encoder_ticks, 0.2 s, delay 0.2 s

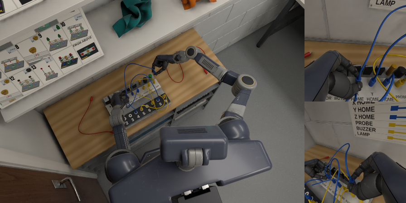R joints 41 70 -91 65 126 -50 -14, 557 -67 200, -36 62 -69, 86 51 1, 2, tips 16 34 124, 16 58 126, 6 45 63, -11 43 56, -22 42 51. L joints -24 -3 21 97 14 -43 42, 512 126 70, 30 -60 -74, -87 -49 5, 2, tips 15 -35 124, 18 -58 126, 6 -45 63, -10 -43 56, -22 -42 51. Torso joints 638. Base. Camera -8 133 1444, 31 -10 -95, -30 -96 1
2513,2844,1007,2791,3486,1479,1893,2,16,34,124,16,58,126,6,45,63,-11,43,56,-22,42,51,1778,2015,2291,3147,2202,1555,2531,2,15,-35,124,18,-58,126,6,-45,63,-10,-43,56,-22,-42,51,638,0,0,2048

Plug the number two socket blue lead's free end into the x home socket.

2511,2845,1008,2790,3486,1479,1894,0,18,51,119,19,41,119,6,45,63,-10,42,56,-22,42,51,1778,2014,2290,3134,2202,1564,2529,0,17,-57,115,20,-33,115,6,-45,64,-10,-44,55,-22,-42,51,638,0,0,2048
